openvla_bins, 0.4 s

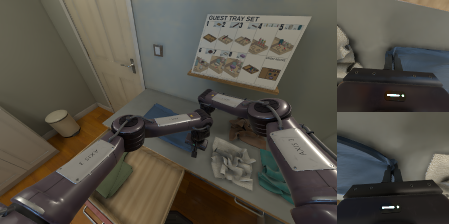R 208 130 770, -9 78 61, 90 32 -28, 7. L 151 218 678, 3 61 79, -91 -32 28, 4. Base. Head 0 43. Camera 1456, 0 -73 -69

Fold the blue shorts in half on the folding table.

124 111 115 129 129 129 16 123 111 115 130 128 125 13 128 128 128 128 128
